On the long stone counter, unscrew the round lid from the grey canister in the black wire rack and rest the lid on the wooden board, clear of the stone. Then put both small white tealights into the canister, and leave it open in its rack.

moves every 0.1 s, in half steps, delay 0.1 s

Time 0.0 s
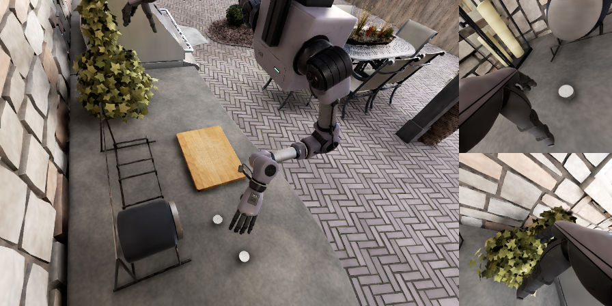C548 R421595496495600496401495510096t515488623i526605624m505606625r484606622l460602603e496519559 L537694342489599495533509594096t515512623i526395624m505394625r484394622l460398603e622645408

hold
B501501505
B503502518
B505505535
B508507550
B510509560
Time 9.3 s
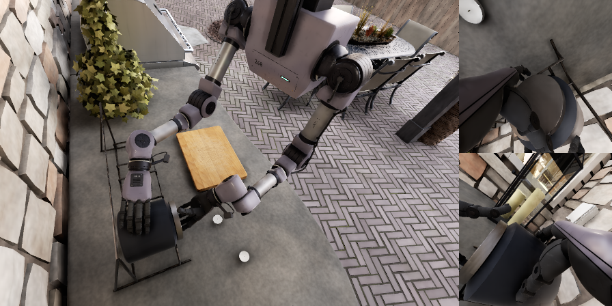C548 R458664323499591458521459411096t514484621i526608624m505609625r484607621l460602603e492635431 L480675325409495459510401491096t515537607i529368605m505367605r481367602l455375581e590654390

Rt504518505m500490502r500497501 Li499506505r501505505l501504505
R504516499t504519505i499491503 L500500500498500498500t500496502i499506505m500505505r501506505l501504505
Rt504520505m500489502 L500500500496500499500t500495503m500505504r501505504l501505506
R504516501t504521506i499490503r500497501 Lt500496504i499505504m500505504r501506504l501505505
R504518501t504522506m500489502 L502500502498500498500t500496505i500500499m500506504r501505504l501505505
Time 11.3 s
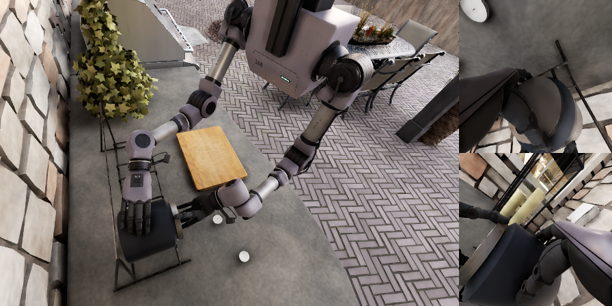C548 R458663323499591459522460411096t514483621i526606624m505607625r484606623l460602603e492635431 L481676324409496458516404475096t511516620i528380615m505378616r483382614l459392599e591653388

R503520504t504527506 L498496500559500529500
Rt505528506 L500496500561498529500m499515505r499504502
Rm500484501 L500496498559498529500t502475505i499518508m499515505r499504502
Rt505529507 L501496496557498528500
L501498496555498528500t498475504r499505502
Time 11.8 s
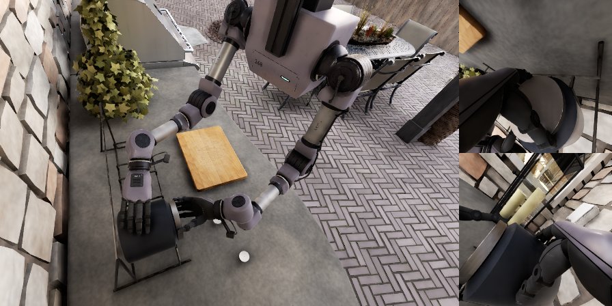C548 R458663323499591458522460411096t515483621i526606624m505607625r484606622l460602603e492634431 L481677325410498457535436432096t518515620i528379615m505378617r483384615l459394600e591652382

Rt505530507i499486504 L501498496553498526500
Rr500498500 L501498496553496526500t497476504i499520508r500506502
L501498494555496526500i499520508m500515504r500506502
Rt504529506m500483502 L501500496555496526500t496476504i499520508r500506502
Rt503527506i498485504 L501500496552494524500i499519508
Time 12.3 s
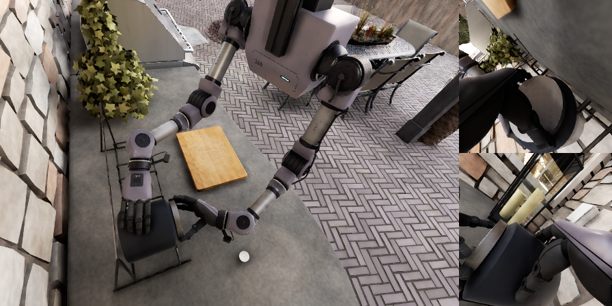C548 R458663323499591458522459411096t516484621i526607624m505607625r484606621l460602603e492634431 L481678324410500457543486411096t517515620i528379615m505378617r483384616l459394600e587651379

L501500496548494521500i500519508m500514504r500505502
L501500494539494518500i500519508
Ri498484505m500482502r500498501 L501500494526494512500i500518508r500506503
Rt502528506i498483505 Li500518508r500506503
Rm500481502 Li500518508r500507503
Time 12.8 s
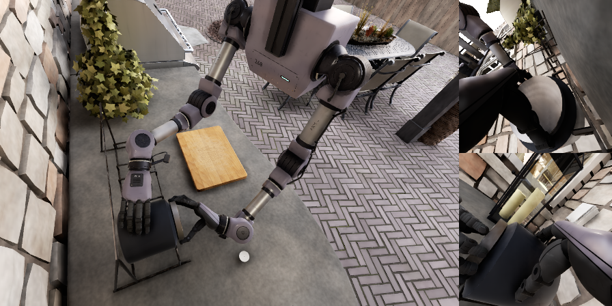C548 R458663323499591458521459411096t516485622i526607624m505608625r484606622l460602603e492634431 L481678324410501457542524413096t516515620i528378615m505378617r483384616l459394600e582650378

Rt502529506i498483505 Li500519508r500508503
Rt501529506 Li500518508r500508503
Ri498482505m500481502 L502500500500500500500i500518508r500508503
Rt501530506m500480502 Li500518508m500513504r500508503
Lt498474505i500517507r500508503
Rr500499501 L502500498i500517507m500512503r500508503
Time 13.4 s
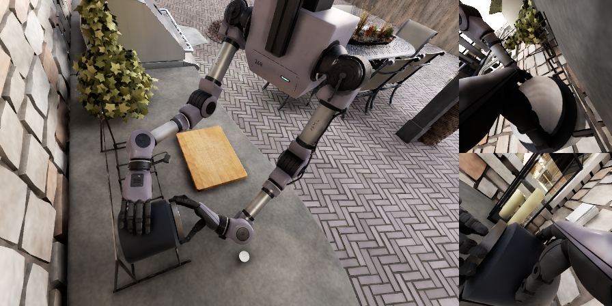C548 R458663323499591458521459411096t515484622i526606624m505607625r484606622l460602603e493635431 L481678325409500458541524412096t516516620i528379616m505379617r483385616l459394600e582650377

Ri498482505m500480501 Li500517507r500508503
L501498496t499487504i500508504m500506502r500504502
L501498494502494500500t500499500i500499500m500500501r500499500
L501498494504494499500t500501500m500499500l500499500
Rm500480501r500499500 L501498496504496499500i500501500m500500499r500500499l500499499
Ri498482505 L501500496504498501500t499502500i500502501m500501499r500500499l500499499
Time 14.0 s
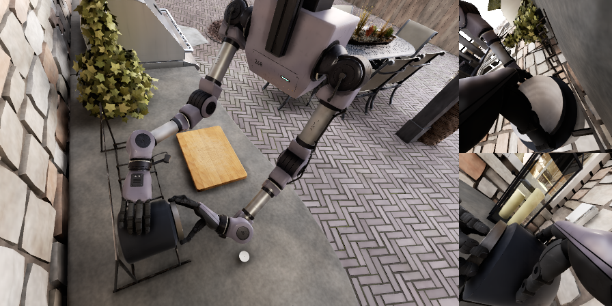C548 R458663323499591458521459411096t514484622i526606624m505607625r484606622l460602603e493635431 L481678324410501456543526413096t516517620i528375614m505376617r483383616l459394600e582650378

Rt502531506 L502502498504498501500i500502501m500500499r500499499l500499499
Rr500498500 L502502500493498495500t500505498i500500498m500497496r500496497l499494495
Rt503531506m500479501 L502500500474500486500t500510494i500499496m500496494r499493494l497487489
L502500500452500477500t500515490i501496493m500493491r499491492l497485486
Ri498481504r500499500 L502500502430500468500t500515489i501493491m500493493r499490491l496485484
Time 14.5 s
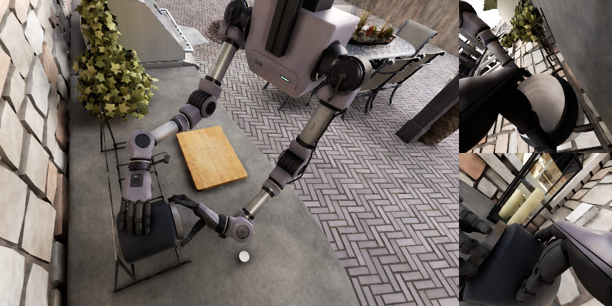C548 R458663322499590457521459411096t514484622i526606624m505607625r484606622l460602603e492635431 L481677323411501455545518412096t516522619i528373610m505373612r482379612l459391598e583651378

Rt504532506 L503498504420502464500i501495494m500496496r499492493
Rt504533506 L503496504420502464500t500505495i500498499
L501496504420500464500l499496495
Rt504534506 L499496506420500464500i500501502r500499499
Rt504534506 L499496504420500464500
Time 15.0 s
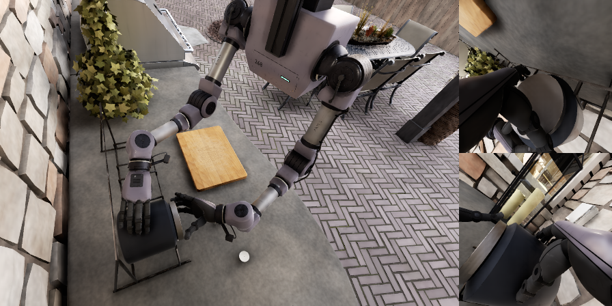C548 R458663322499590457521459411096t514484622i526606624m505607625r484606621l460602603e492635431 L481676324411497455538443427096t516537607i529367603m505367605r481368602l456377585e590652381

Rt504535506 L499500506420500464500
Rt505536506i498481505 L499500506428500466500
L501500504443500472500
Rt505537506 L500500502463500481500
Ri498480505 L502502502
